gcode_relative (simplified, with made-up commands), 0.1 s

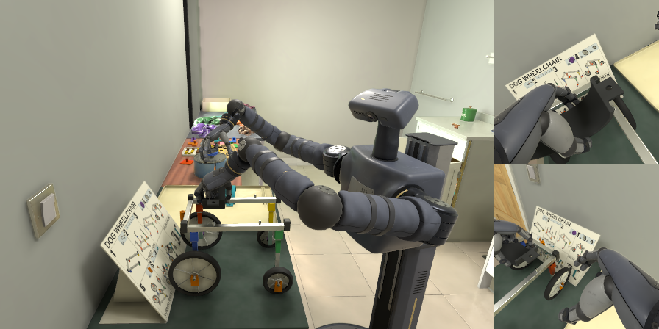R 510 -332 1126, -5 50 -87, 100 9 0, 81, tips 15 -1 124, 24 95 126, 6 95 125, -10 40 66, -21 39 59. L 556 -128 1055, -2 -20 -98, -98 20 -2, 59, tips 15 -10 124, 24 -84 125, 6 -84 125, -10 -43 55, -22 -42 51. Base. Camera 697 804 1523, -24 -91 -35, -97 25 1

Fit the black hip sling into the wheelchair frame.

T1 G91 G1 X0.0 Y0.0 Z0.0 A0.0 B0.0 C0.0 S81.0
T2 G91 G1 X0.2 Y-0.2 Z-9.1 A0.0 B0.0 C0.0 S44.7
